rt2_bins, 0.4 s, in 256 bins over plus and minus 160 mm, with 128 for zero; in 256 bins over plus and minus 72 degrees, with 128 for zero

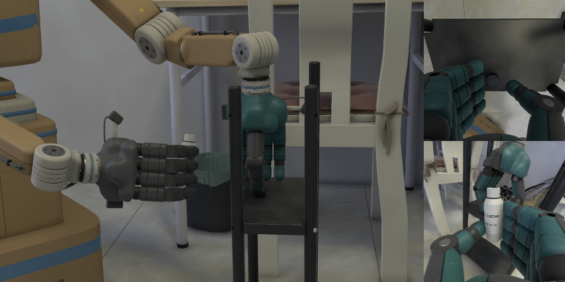R 633 224 433, 26 95 -17, 96 -23 18, 26, tips 0 -28 180, 43 24 182, 14 24 182, -14 24 182, -43 24 182. L 689 382 406, -1 1 -100, 72 -70 -1, 41, tips 0 36 180, 43 -30 183, 14 -30 183, -14 -30 183, -43 -30 183. Camera 1800 -537 862, -78 57 -25, 59 81 -3

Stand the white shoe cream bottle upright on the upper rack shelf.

0 128 128 128 128 128 128 236 128 128 128 128 128 128 128 128 128 128 128 128 128 128 128 124 118 164 125 121 104 193 128 128 128 128 128 128 128 128 128 128 128 128 128 128 128
